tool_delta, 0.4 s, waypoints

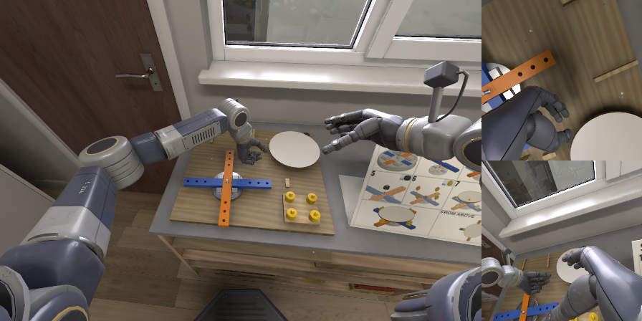R 204 297 328, -77 60 22, 37 14 92, 96, tips 15 -12 123, 21 106 124, 4 106 125, -13 107 122, -28 104 102. L 75 521 478, 80 58 18, 59 -81 0, 18, tips 15 -30 124, 24 -64 125, 6 -63 125, -10 -40 66, -22 -39 60. Base. Head 0 50. Camera 605, 0 76 65, 100 0 0

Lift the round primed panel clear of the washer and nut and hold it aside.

R500500500500500500500 L508502532500511479501t500500500i500500500m500500500r499500500l500500500 B500499500 E501500
